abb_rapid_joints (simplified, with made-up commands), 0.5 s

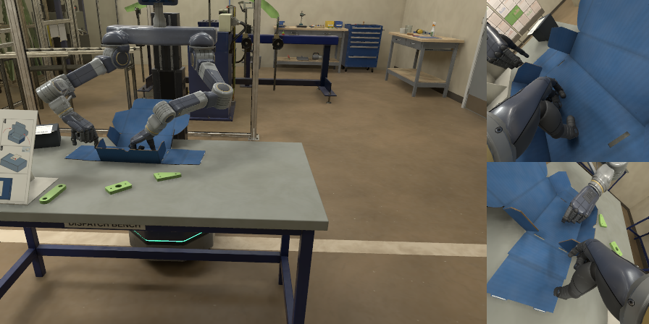R joints 41 70 -71 61 94 -87 -65, 542 -215 59, -8 -8 -99, 12 99 -9, 51, tips 15 2 125, 15 92 126, 6 44 75, -10 40 66, -21 39 60. L joints 19 67 -81 58 102 -72 -69, 508 6 -1, -6 0 -100, 19 98 -1, 26, tips 16 -18 106, 16 -75 108, 6 -44 74, -10 -40 66, -21 -39 60. Torso joints 498. Base. Camera 1939 432 601, -92 -1 -40, -2 100 2
T_ROB_R: MoveAbsJ [41.2,70.3,-70.6,61.5,94.0,-86.8,-65.4], v10, fine, tool0;
T_ROB_R: g_MoveTo 51.2;
T_ROB_R: Set_thumb [15.4,1.6,124.6];
T_ROB_R: Set_index [14.8,92.0,125.7];
T_ROB_R: Set_middle [6.2,43.7,74.5];
T_ROB_R: Set_ring [-10.1,40.4,66.4];
T_ROB_R: Set_little [-21.5,39.3,59.8];
T_ROB_L: MoveAbsJ [18.7,67.3,-81.3,58.3,102.4,-71.8,-68.5], v10, fine, tool0;
T_ROB_L: g_MoveTo 26.0;
T_ROB_L: Set_thumb [16.1,-18.4,106.4];
T_ROB_L: Set_index [16.2,-75.2,107.6];
T_ROB_L: Set_middle [6.1,-43.5,74.4];
T_ROB_L: Set_ring [-9.8,-40.2,66.1];
T_ROB_L: Set_little [-21.2,-39.3,59.6];
Set_torso [497.9];
Set_base [0.0,0.0,0.0];

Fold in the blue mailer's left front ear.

T_ROB_R: MoveAbsJ [28.7,74.1,-70.7,43.7,90.3,-76.8,-46.7], v200, fine, tool0;
T_ROB_R: g_MoveTo 51.7;
T_ROB_R: Set_thumb [15.4,1.4,124.5];
T_ROB_R: Set_index [14.8,91.9,125.8];
T_ROB_R: Set_middle [6.2,43.8,74.8];
T_ROB_R: Set_ring [-10.2,40.5,66.4];
T_ROB_R: Set_little [-21.1,39.3,60.4];
T_ROB_L: MoveAbsJ [17.9,66.1,-81.7,56.3,102.3,-71.4,-70.2], v20, fine, tool0;
T_ROB_L: g_MoveTo 32.9;
T_ROB_L: Set_thumb [14.2,-15.6,109.6];
T_ROB_L: Set_index [14.2,-83.2,109.5];
T_ROB_L: Set_middle [6.1,-43.8,74.9];
T_ROB_L: Set_ring [-9.9,-40.1,66.6];
T_ROB_L: Set_little [-20.6,-39.3,59.6];
Set_torso [496.8];
